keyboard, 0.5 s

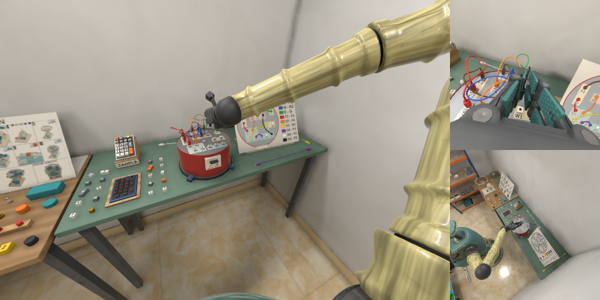R -67 251 630, -35 41 84, 92 0 39, 10. Base. Head -18 34. Camera 496, 0 56 83, 100 0 0

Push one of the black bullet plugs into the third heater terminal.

> a15 f37 w36 x2
